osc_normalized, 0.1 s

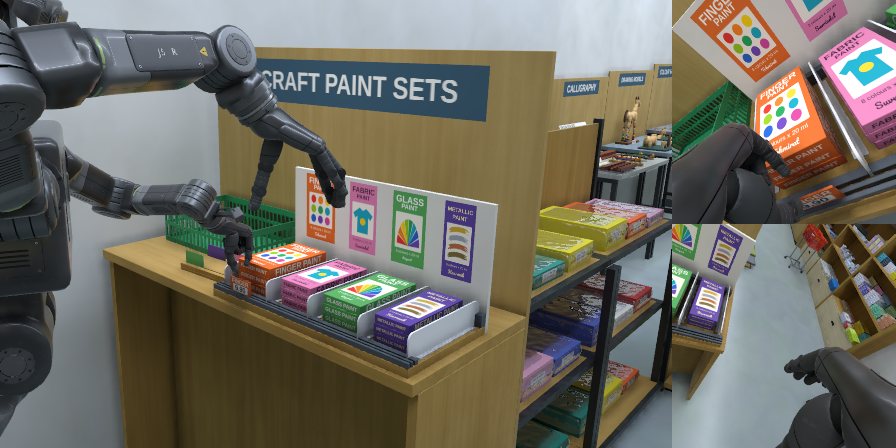R 383 -327 404, 0 0 -100, 100 0 0, 96, tips 15 -12 123, 21 106 124, 4 106 125, -13 107 122, -28 104 102. L 437 276 106, 8 6 -99, -81 -58 -11, 14, tips 15 -26 124, 15 -67 126, 7 -44 74, -10 -41 66, -21 -40 59. Base. Camera 109 -1186 613, 35 90 -26, 93 -36 2

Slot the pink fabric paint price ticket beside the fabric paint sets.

[0.000, 0.000, 0.000, 0.000, 0.000, 0.000, -1.00, 0.000, 0.000, 0.000, 0.000, 0.000, 0.000, 0.000, 0.000, 0.000, 0.000, 0.000, 0.000, 0.000, 0.000, 0.000, 0.010, 0.038, 0.066, -0.010, 0.018, -0.097, 0.69, 0.000, 0.000, 0.000, 0.000, 0.000, 0.000, 0.000, 0.000, 0.000, 0.000, 0.000, 0.000, 0.000, 0.000, 0.000, 0.000, 0.000, 0.000]
